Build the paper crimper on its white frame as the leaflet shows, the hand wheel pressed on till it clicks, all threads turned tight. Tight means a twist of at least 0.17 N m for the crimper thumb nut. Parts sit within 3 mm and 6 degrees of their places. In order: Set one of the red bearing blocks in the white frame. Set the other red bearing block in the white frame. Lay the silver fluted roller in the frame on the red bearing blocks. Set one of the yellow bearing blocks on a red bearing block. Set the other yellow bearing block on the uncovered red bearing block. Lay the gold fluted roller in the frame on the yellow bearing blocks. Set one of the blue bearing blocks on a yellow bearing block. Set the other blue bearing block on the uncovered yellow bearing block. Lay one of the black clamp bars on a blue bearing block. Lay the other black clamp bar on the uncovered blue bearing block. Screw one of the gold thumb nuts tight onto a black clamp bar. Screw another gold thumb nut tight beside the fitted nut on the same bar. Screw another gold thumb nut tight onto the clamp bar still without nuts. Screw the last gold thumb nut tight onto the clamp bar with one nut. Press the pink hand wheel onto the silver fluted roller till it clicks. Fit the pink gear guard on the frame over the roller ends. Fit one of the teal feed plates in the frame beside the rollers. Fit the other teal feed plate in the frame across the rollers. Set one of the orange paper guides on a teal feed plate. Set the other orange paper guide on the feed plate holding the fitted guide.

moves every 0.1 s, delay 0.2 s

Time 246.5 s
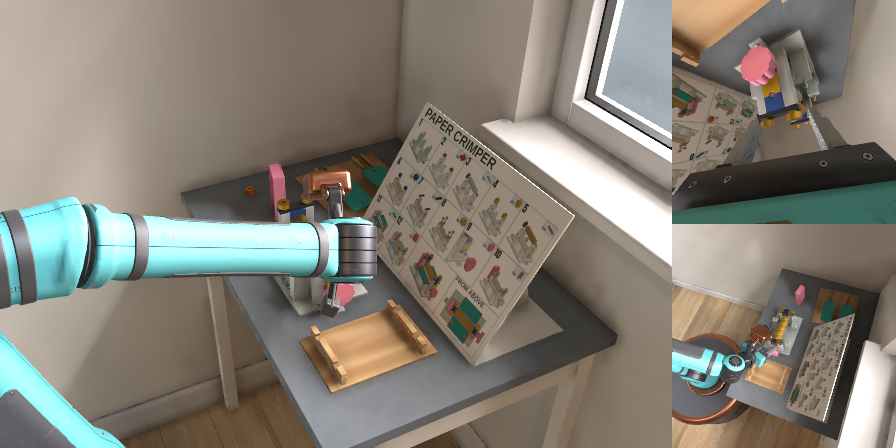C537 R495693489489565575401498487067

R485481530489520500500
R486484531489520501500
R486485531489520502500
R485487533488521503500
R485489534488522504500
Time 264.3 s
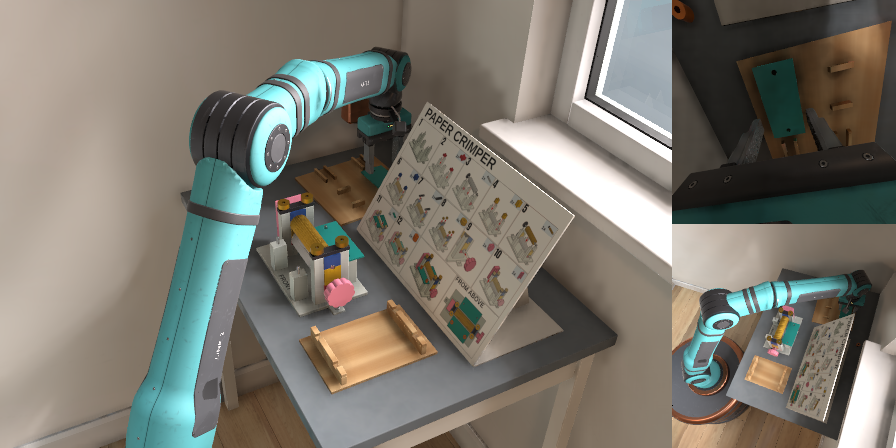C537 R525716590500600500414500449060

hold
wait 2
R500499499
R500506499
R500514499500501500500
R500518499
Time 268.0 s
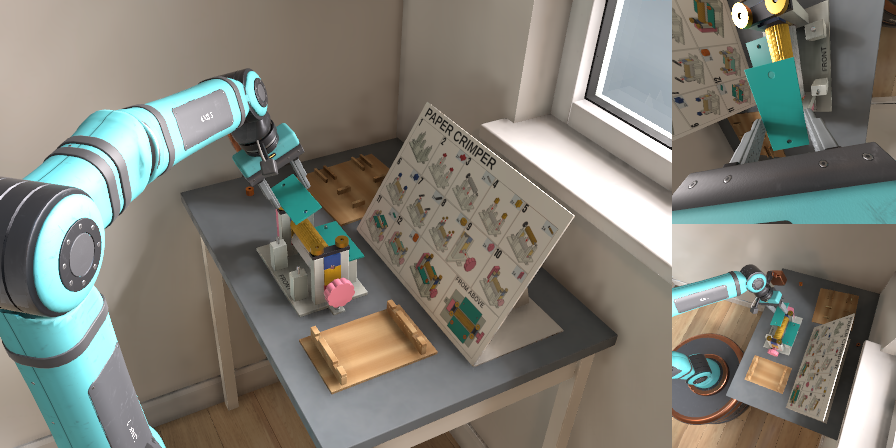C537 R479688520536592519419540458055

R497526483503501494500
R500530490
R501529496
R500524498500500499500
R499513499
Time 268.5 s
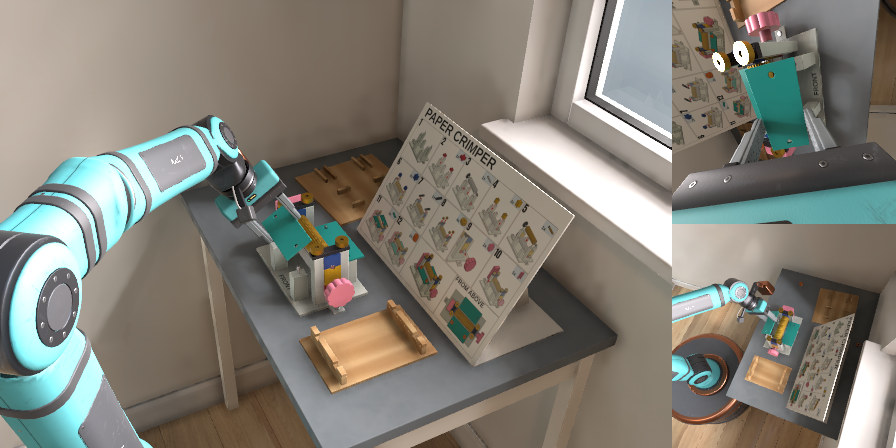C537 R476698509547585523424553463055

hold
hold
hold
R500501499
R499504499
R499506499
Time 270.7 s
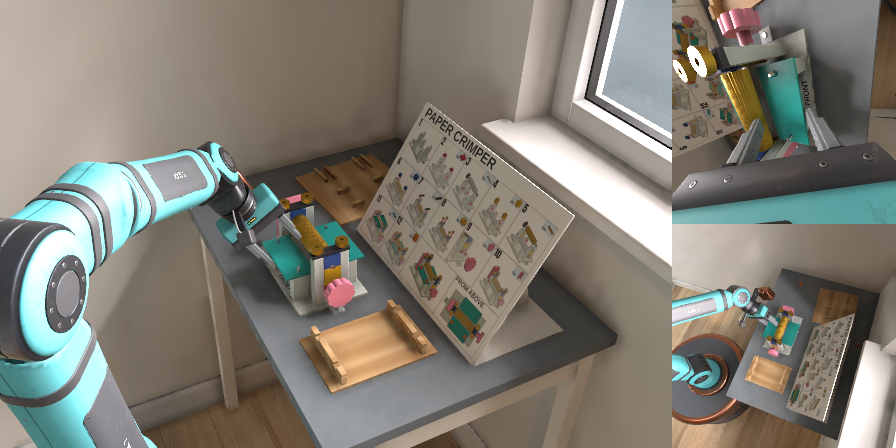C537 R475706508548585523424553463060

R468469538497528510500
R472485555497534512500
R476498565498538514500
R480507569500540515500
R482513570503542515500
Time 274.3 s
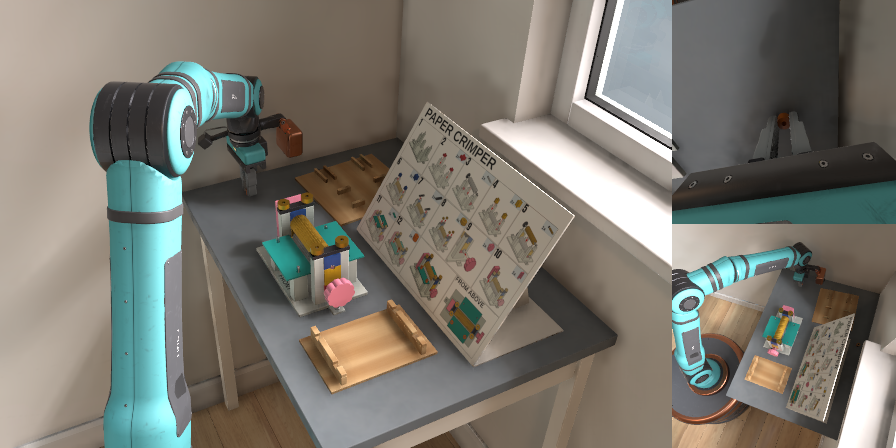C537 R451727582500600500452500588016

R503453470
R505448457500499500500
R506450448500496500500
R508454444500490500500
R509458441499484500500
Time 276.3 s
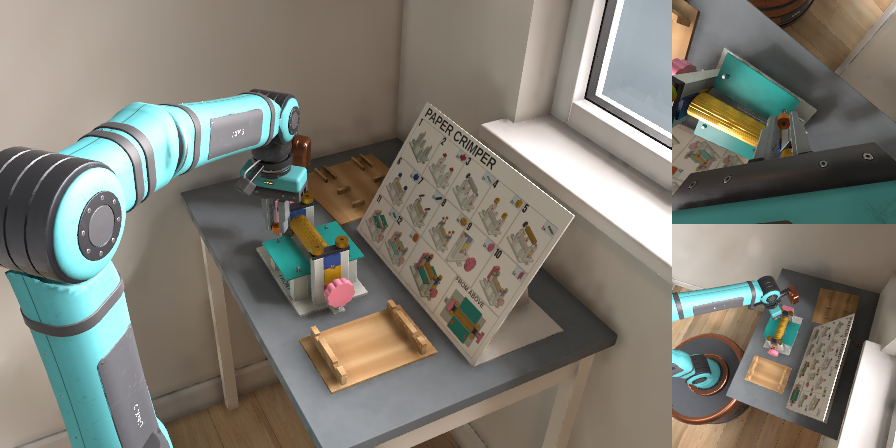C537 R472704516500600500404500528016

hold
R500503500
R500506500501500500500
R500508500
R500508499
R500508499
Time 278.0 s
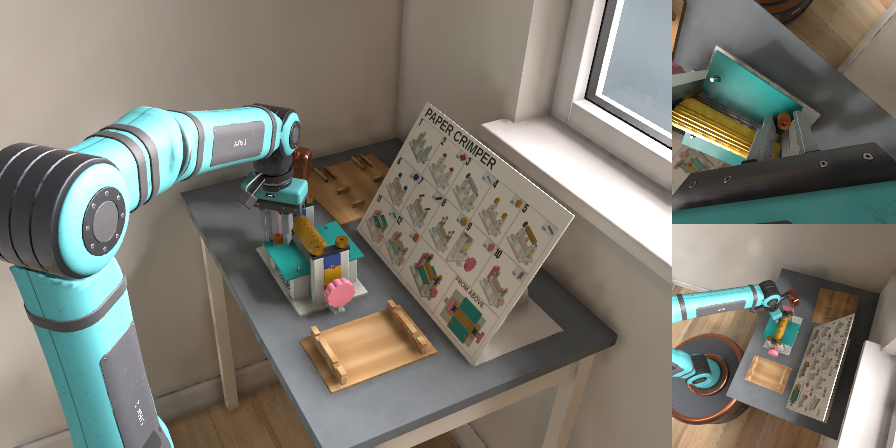C537 R472710517500600500404500528027

R498468498501501500500
R499463499501502500500
R503462502501504500500
R507465507502506499500
R513473514503508499500
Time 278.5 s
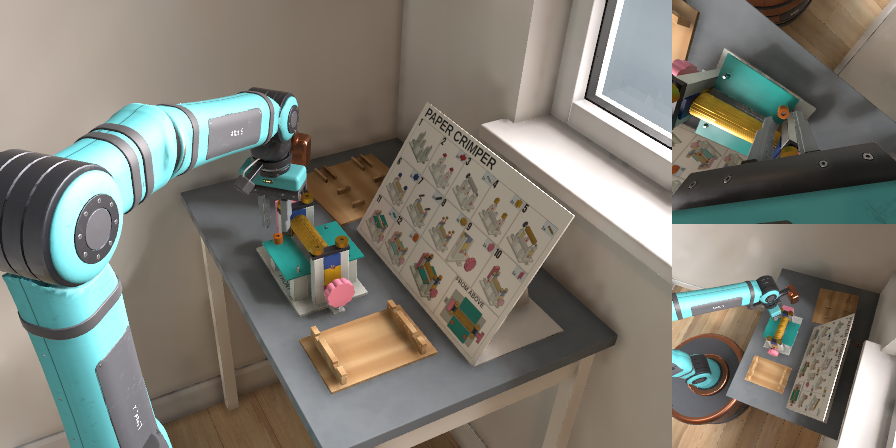C537 R472700516500600501404500529027

R518481521504510499500
R523489527505512499500
R528495532505514498500
R535503541507518497500
R542508551508522496500
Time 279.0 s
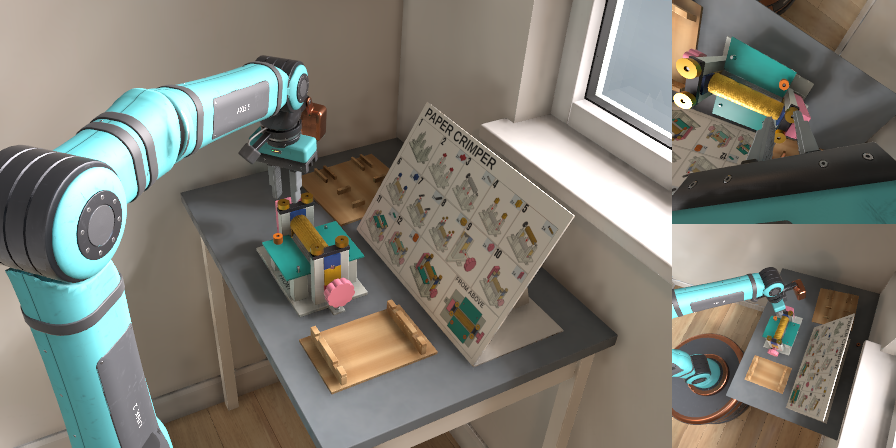C537 R478689524501600506409499541027

R548514557509524495500
R549517558508525494500
R550519557508525493500
R551520557508526492500
R552521555508526492500
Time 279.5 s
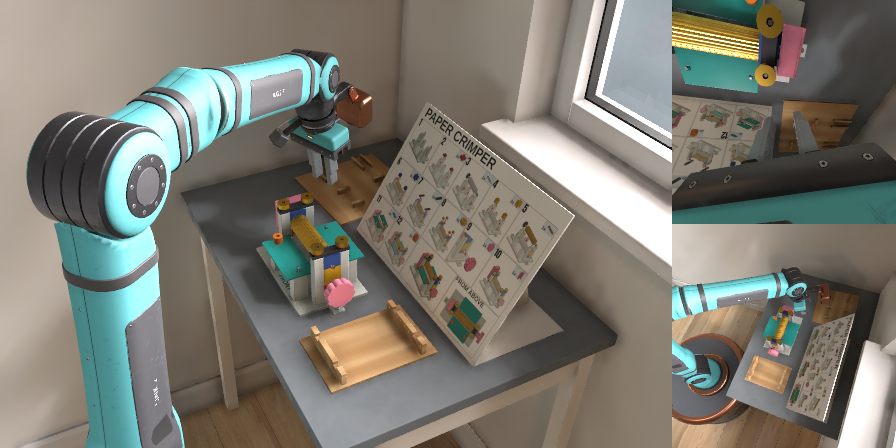C537 R497694546510598515427498568027

R551521551507527491500
R547520543506526491500
R544517535506525490500
R543515527505525490500
R544514520504527489500
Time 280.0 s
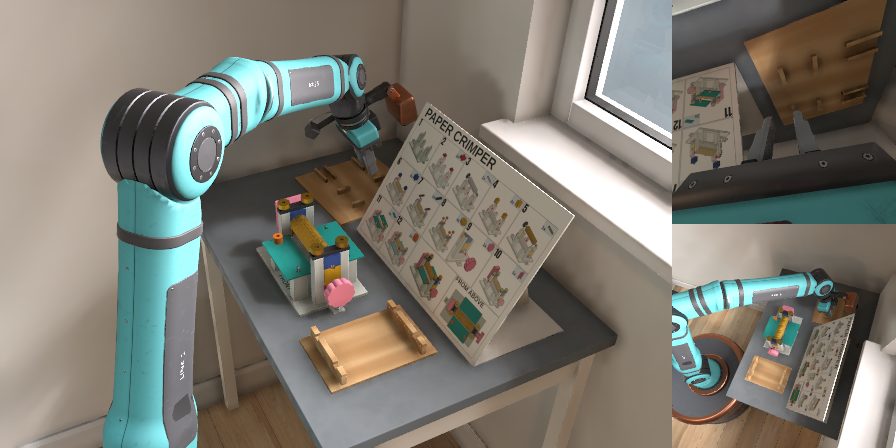C537 R521704572530594516463496593027

R546514512503531487500
R549514504502535485500
R552513494500541483500
R555512485498546481500
R554511478495549480500
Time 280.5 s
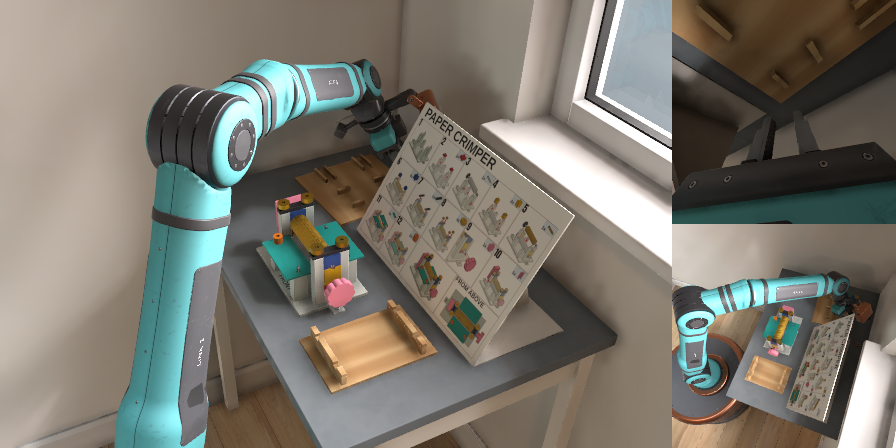C537 R539710579549587504503494600027

R550510474493547481500
R539507477493538486500
R526504482494527490500
R512500489
R505499494498506497500
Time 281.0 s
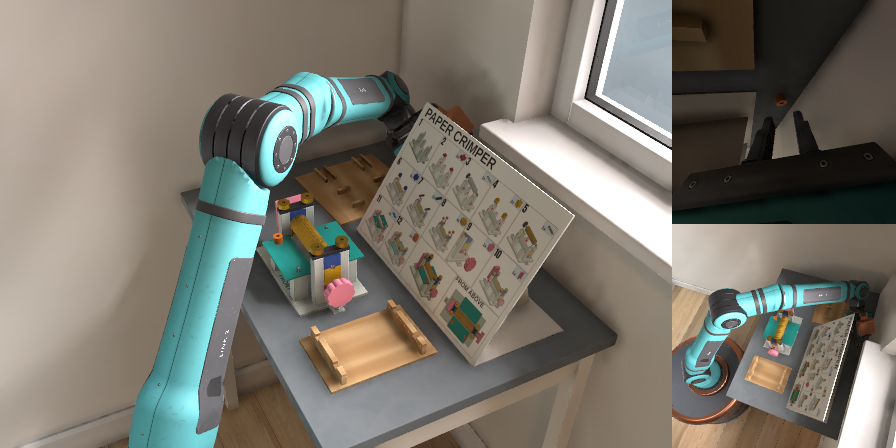C537 R562716571558571460564490576027

hold
hold
hold
R500503499
R500508499500500501500
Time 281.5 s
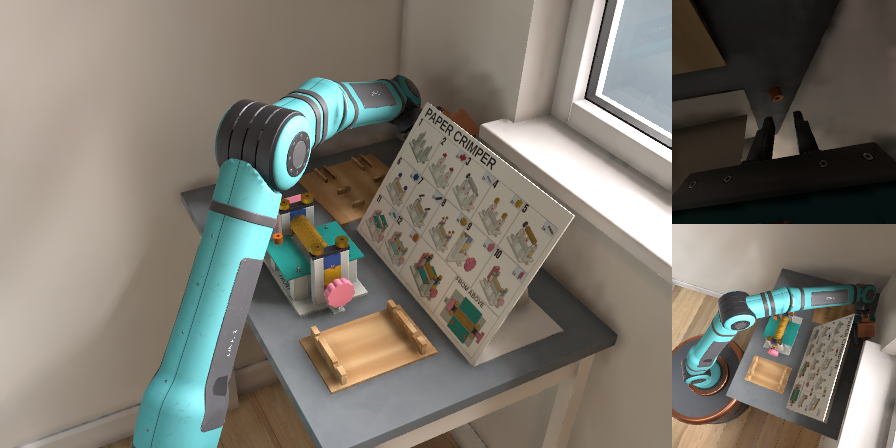C537 R565717569556566451573489568027

R500515499
R500519498
R500518498
R500513498
hold
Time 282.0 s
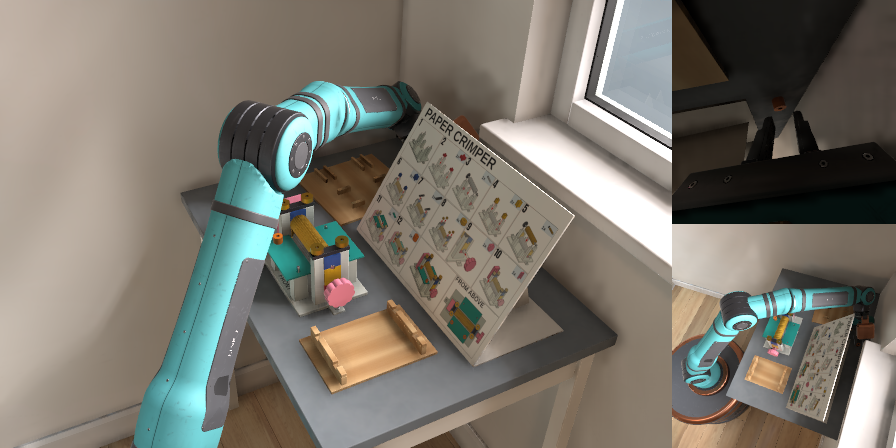C537 R565723568556567450573490568027

hold
R500499499
hold
hold
R500499499500500500473
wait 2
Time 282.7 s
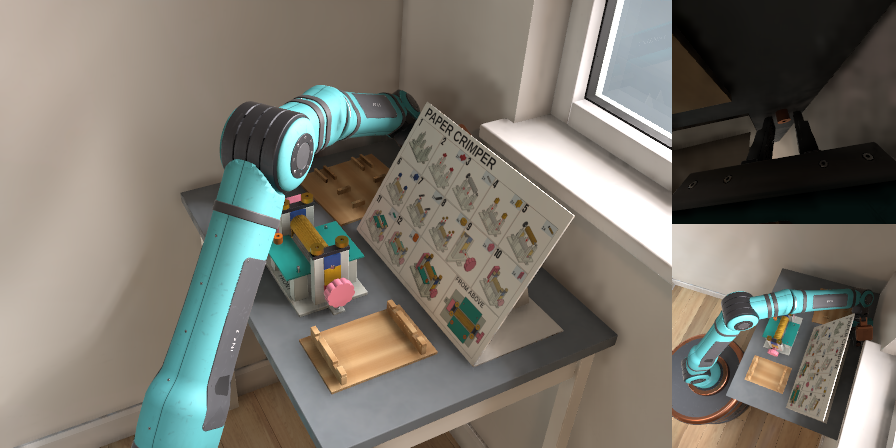C537 R565725568556567451573490568027

hold
R500493499
R499484499
R490476505500497500500
R475473515500492500500
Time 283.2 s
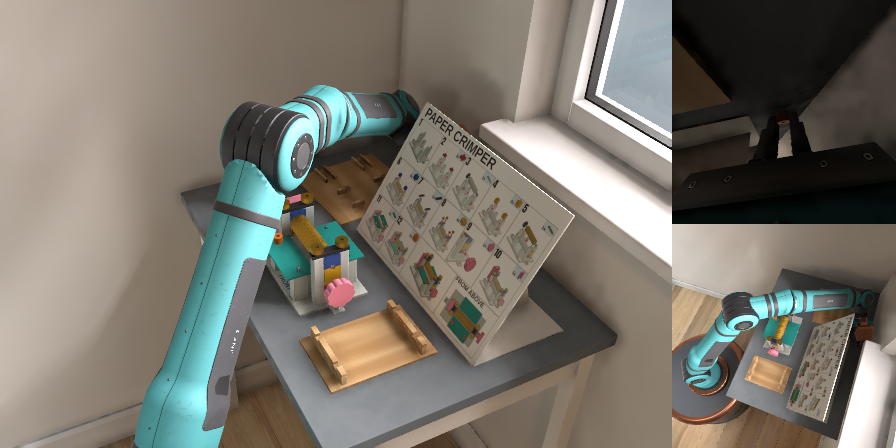C537 R565725568556567450573490568016

R457477523500486500500
R442483526500480500500
R433490520500476500500
R429493510501473500500
R428495498501472500500
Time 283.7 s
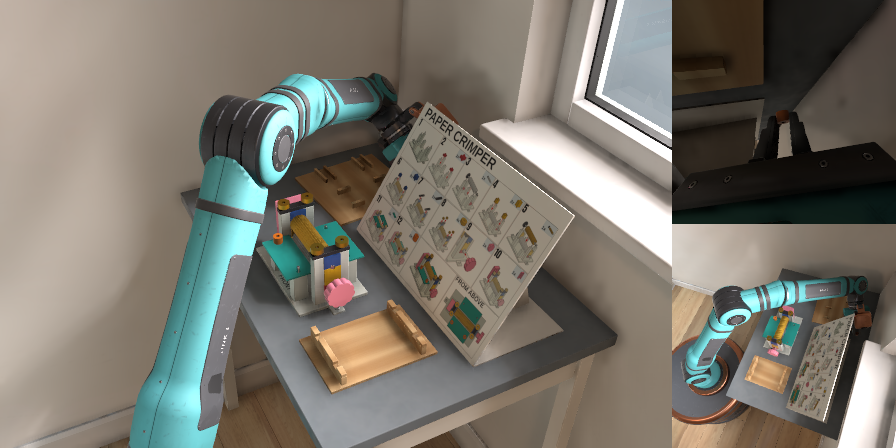C537 R549716577564566461559490580016

R428496487501471501500
R429496480500471501500
R430498474500472501500
R432500471500472501500
R432503469500472501500
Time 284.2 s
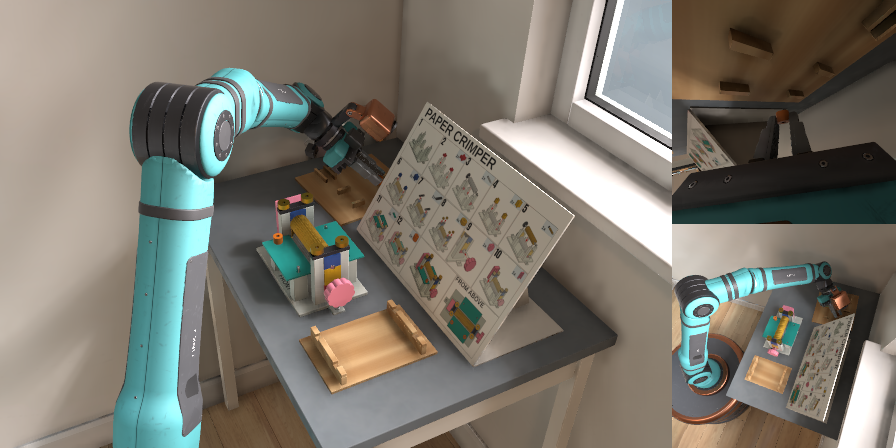C537 R517714574575566492519490598016

R439510471500475501500
R450519475500480501500
R466524483500486501500
R483522491
R494516497
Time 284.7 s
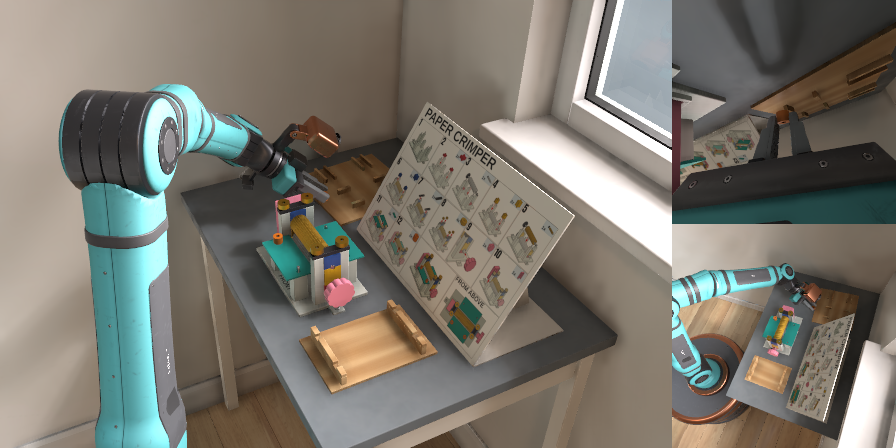C537 R492717563573566519483490598016

R499510499
R500505499
hold
R500500499
hold
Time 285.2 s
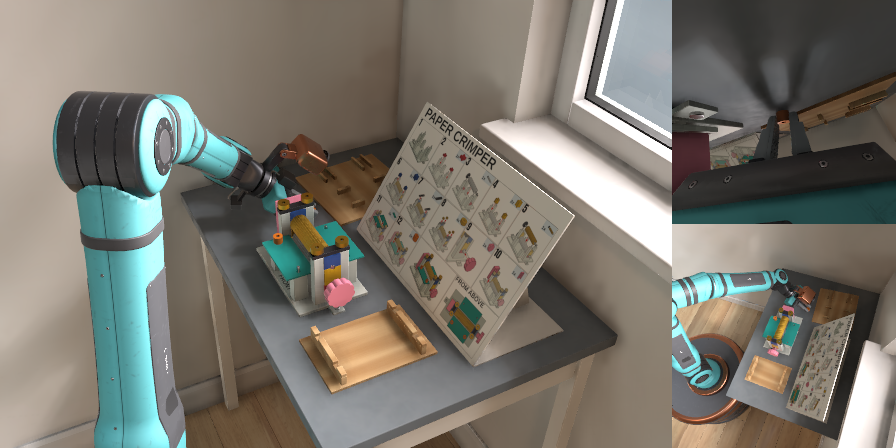C537 R488725561571567523477490597016

hold
hold
R500498499500500500515
hold
hold
hold
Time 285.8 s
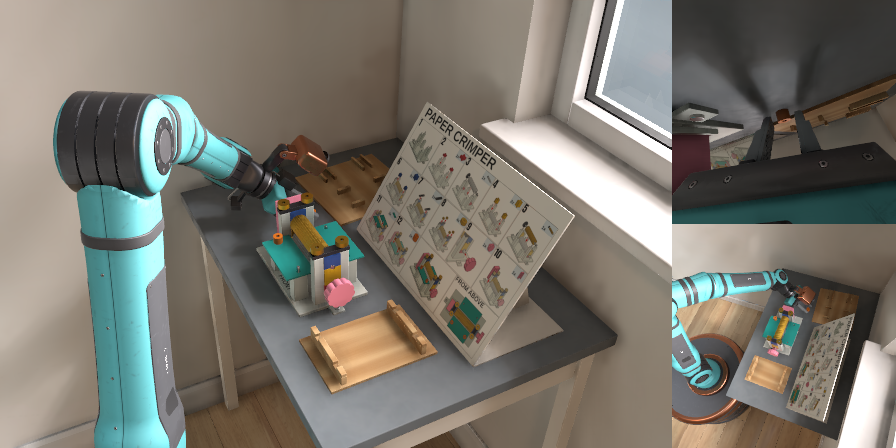C537 R488725561571567523477491597031

R500494499500500501500
R500486499499500504500
R499481498497500511500
R498481497493499521500
R497484497490498529500
R498486499488498535500
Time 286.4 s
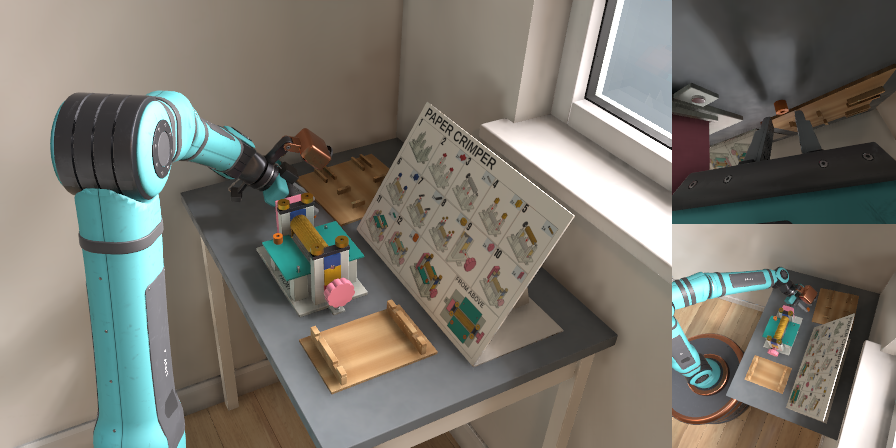C537 R488721560565573521478491597031

R499489500487498538500
R500491501487498539500
R500498501489498534500
R499503500492498525500
R498505499495499514500
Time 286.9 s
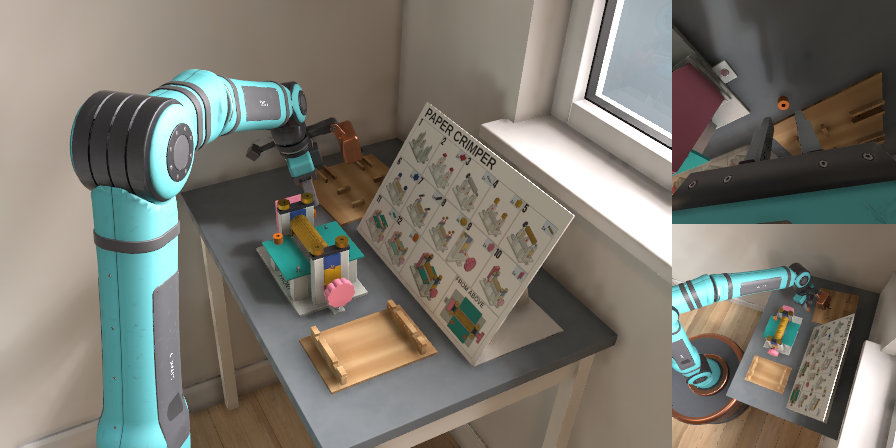C537 R487717560518598506478498598031

hold
R499499499500500502500
hold
hold
R500504498
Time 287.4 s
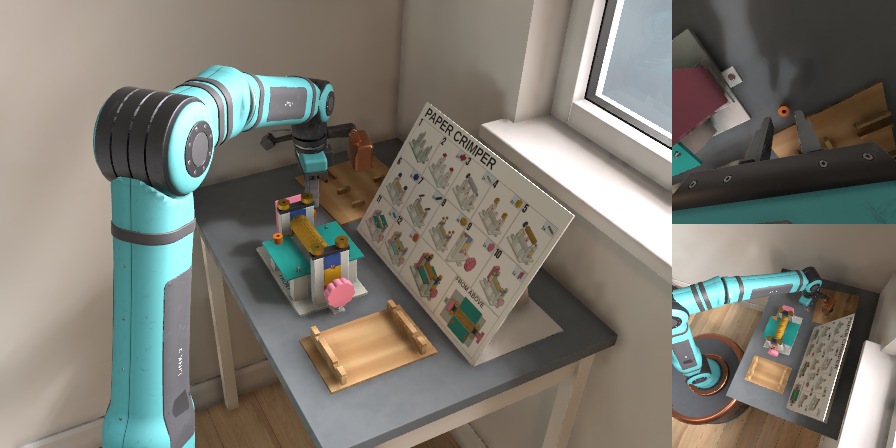C537 R487718561500600500477500597031

R500509498
R500516499
R500520499
R500518499
R500513499
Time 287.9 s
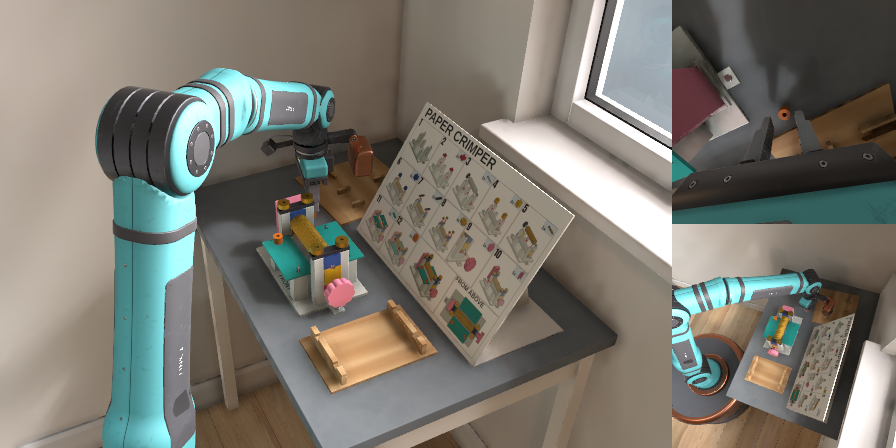C537 R487723561500600500477500597031

R500506499
hold
hold
hold
R500499499500500500469
hold
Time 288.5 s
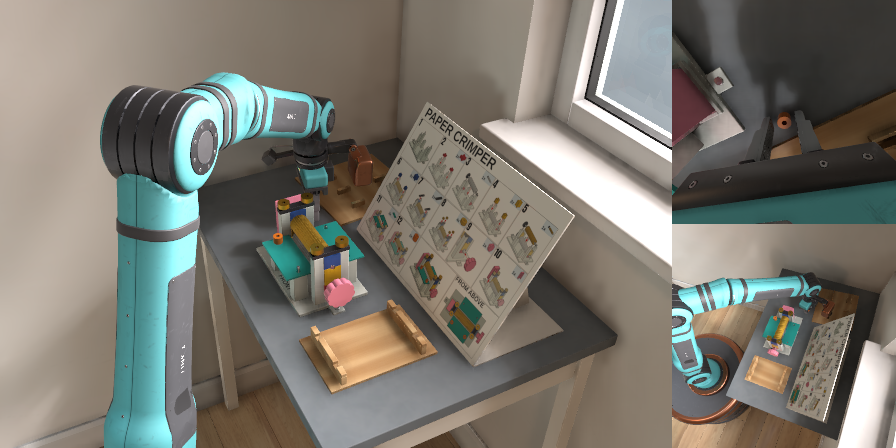C537 R487727561500600500477500597031

hold
hold
R499493499
R499484499500501500500
R499468495500503500500
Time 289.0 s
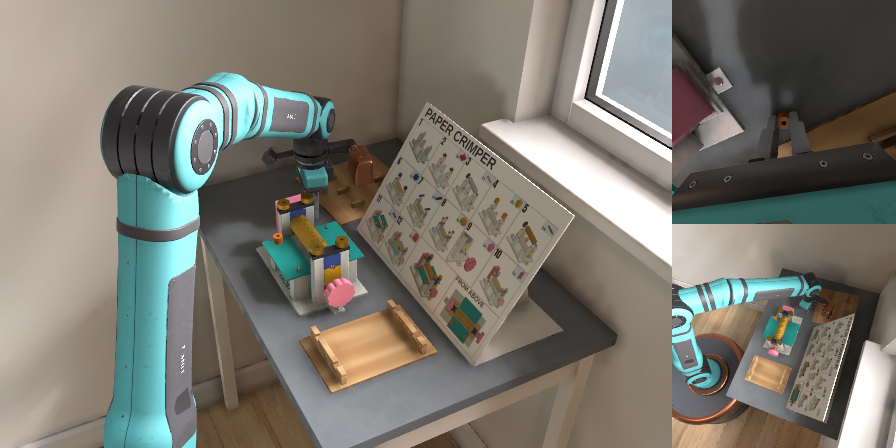C537 R487727561500600500477500597016

R500450489500505500500
R499438479500508500500
R498434469500511500500
R497439458500513500500
R497445450500514500500
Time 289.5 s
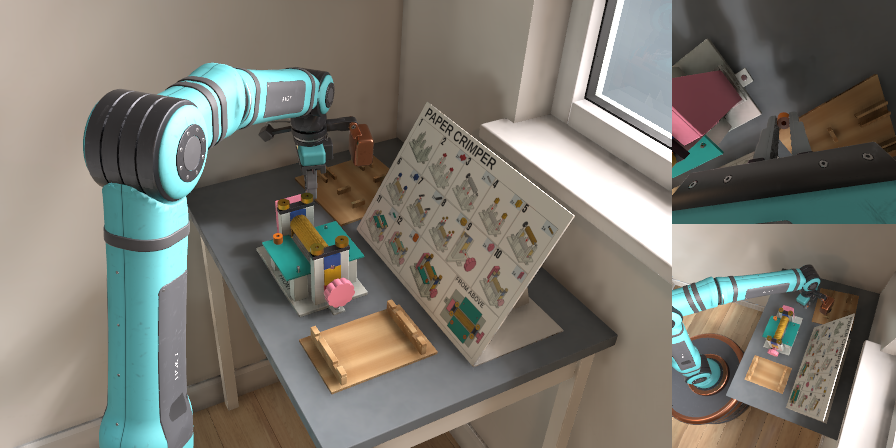C537 R486709556500600500484500599016

R497454442499515500500
R497464435499515500500
R496476430499515500500
R496489427500515500500
R496504427500514500500
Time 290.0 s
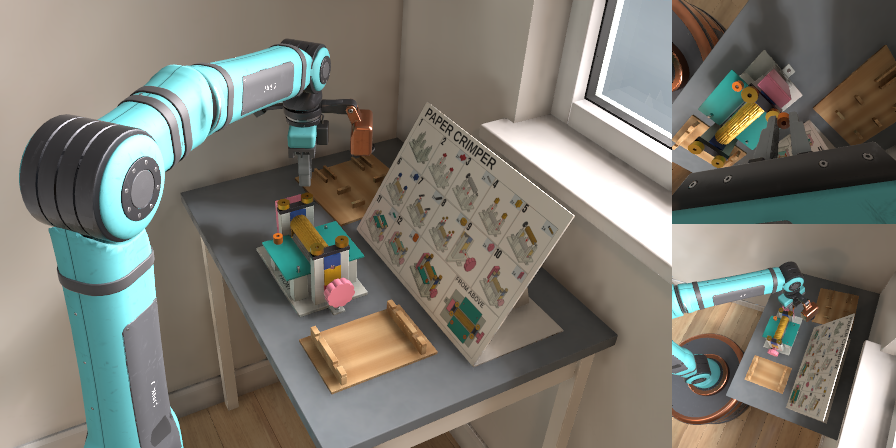C537 R485688532500600500507500600016

R496518429499513500500
R496530437499512500500
R497539448499510500500
R497539463499507500500
R499532480
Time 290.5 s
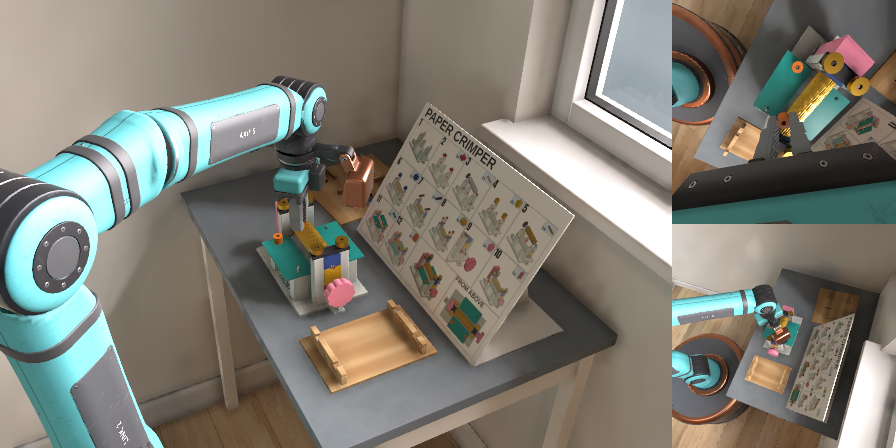C537 R484694502500600500528500596016

R499520492
R499510498
hold
hold
hold
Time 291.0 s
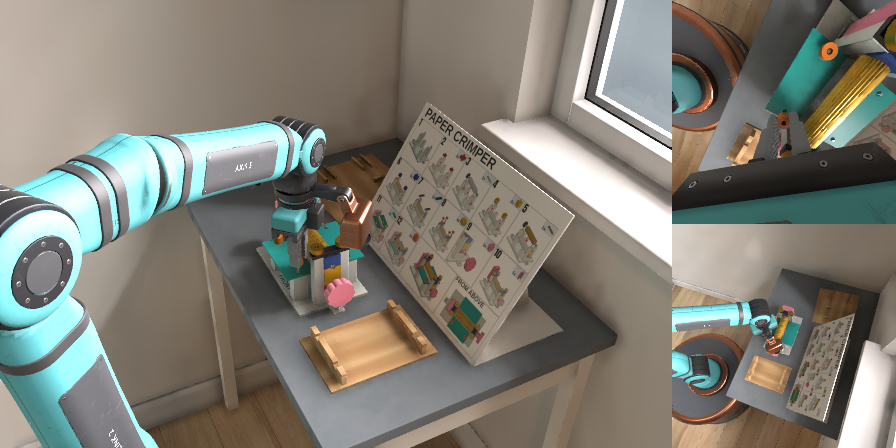C537 R483705495500600499532501595016

R500502500501500500500
R500505500
R500508499
R499509499
R499508499
R500508499
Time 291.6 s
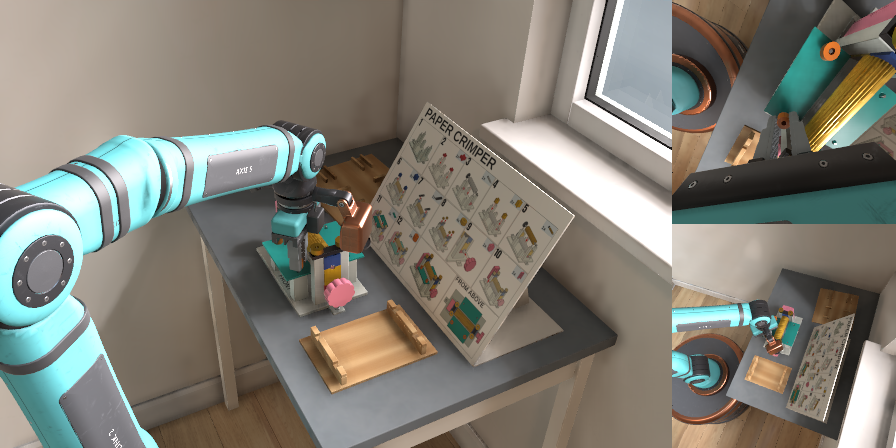C537 R483707495500600500532500595016

R500505499
hold
hold
R500500499500500499524
hold
hold
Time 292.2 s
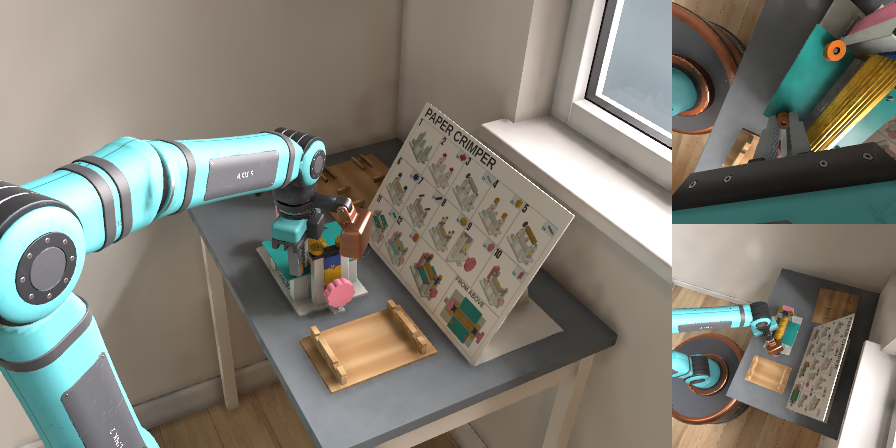C537 R483710495500600500532500595016

hold
hold
hold
R499497499
R499490499
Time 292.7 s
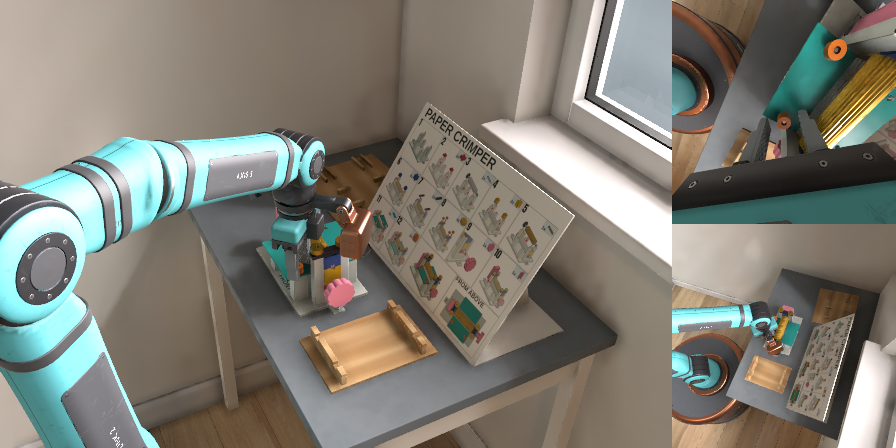C537 R483710495500600500532500595040

R498480498
R496465492
R492452484
R486445473
R482445467
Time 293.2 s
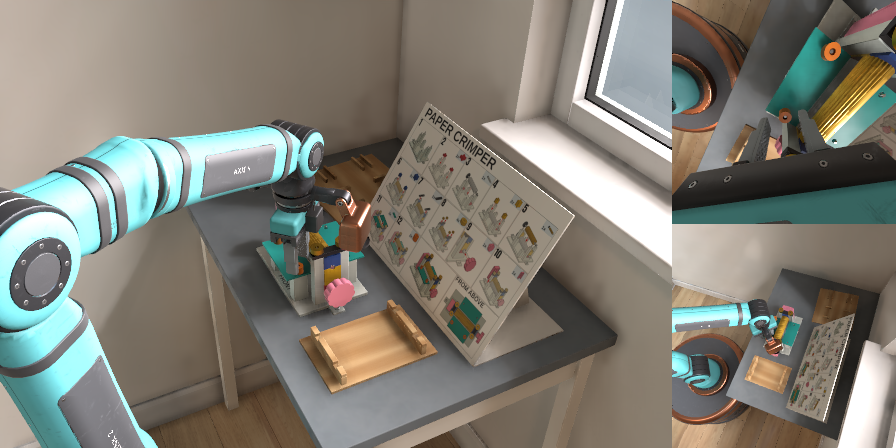C537 R483704494500600500532500595040

R483448468
R487452476
R498462495
R506473513
R511488521
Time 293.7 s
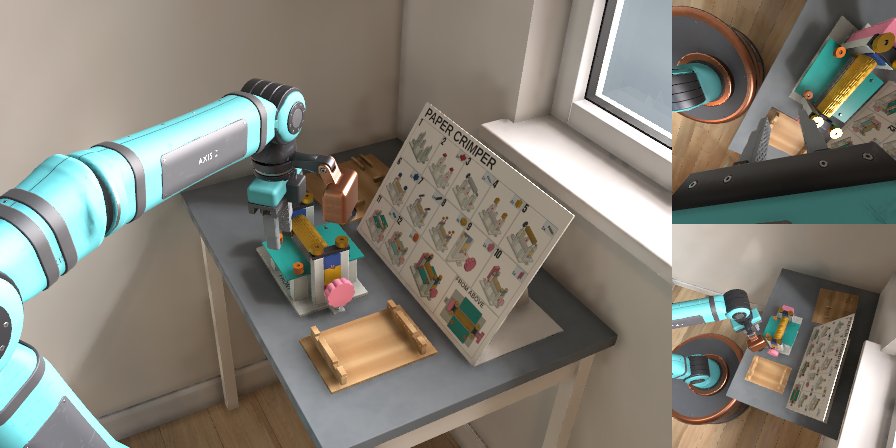C537 R477681482501600501532499595040

R509497518
R505501509
hold
hold
hold
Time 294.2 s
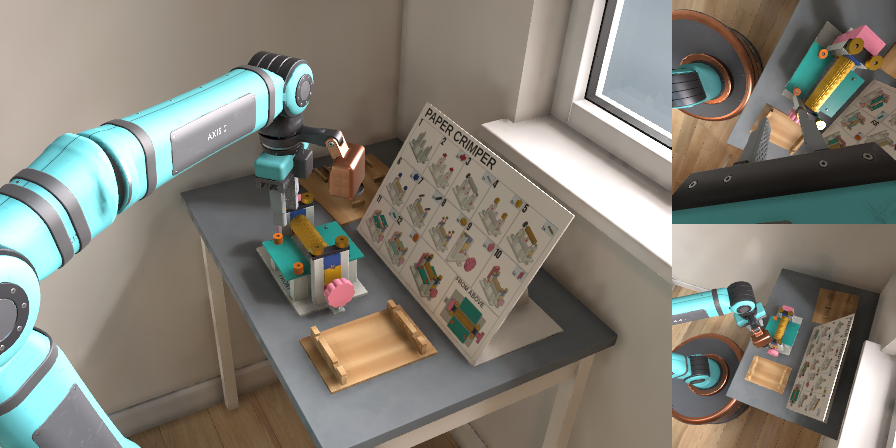C537 R480675488500600500532500595040

hold
hold
hold
hold
hold
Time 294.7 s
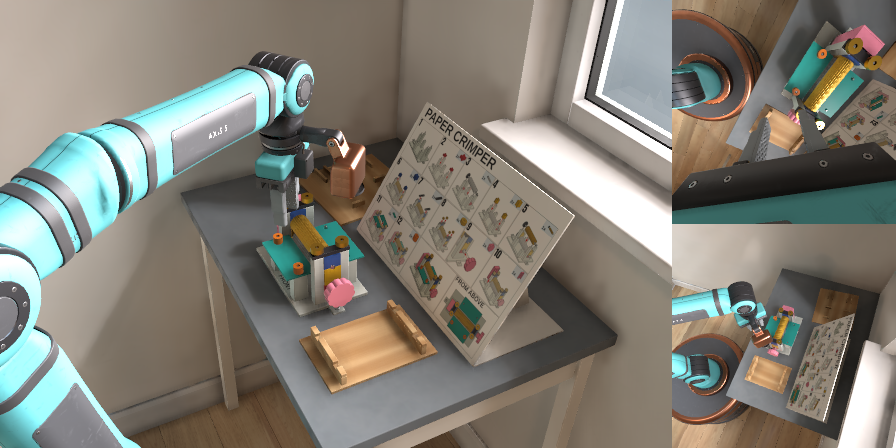C537 R480675488500600500532500595040

hold
hold
hold
hold
hold
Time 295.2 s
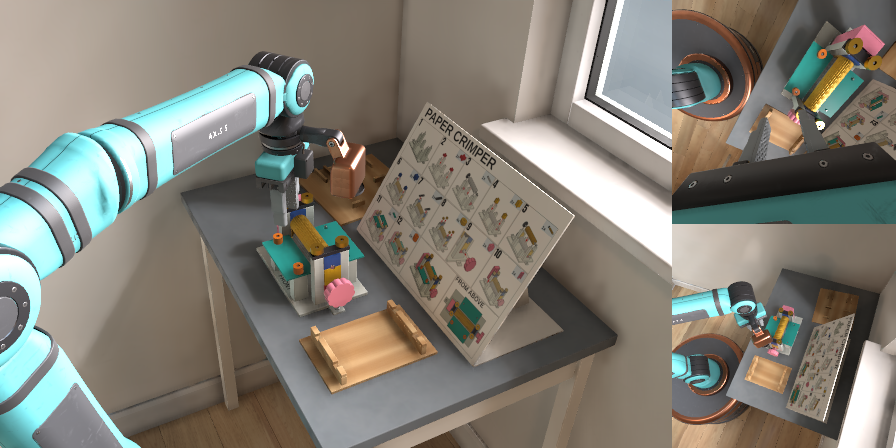C537 R480675488500600500532500595040

done
